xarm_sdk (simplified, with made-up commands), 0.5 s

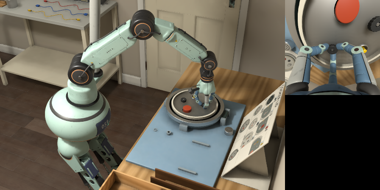R 527 207 919, 0 0 -100, -39 92 0, 20, tips 0 -19 145, 16 10 145, -13 10 145. Base. Camera 844 -1206 2045, -34 73 -60, 92 40 -3
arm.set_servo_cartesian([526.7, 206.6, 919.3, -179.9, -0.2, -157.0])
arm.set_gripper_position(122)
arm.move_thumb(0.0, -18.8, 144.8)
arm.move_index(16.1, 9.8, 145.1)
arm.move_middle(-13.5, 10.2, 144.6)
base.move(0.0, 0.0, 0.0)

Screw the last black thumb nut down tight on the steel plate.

arm.set_servo_cartesian([527.1, 205.8, 921.3, -180.0, -0.1, -216.2])
arm.set_gripper_position(33)
arm.move_thumb(0.0, -2.7, 136.5)
arm.move_index(-6.6, -2.5, 131.1)
arm.move_middle(6.4, -5.8, 130.6)
base.move(-0.1, -0.1, 0.0)
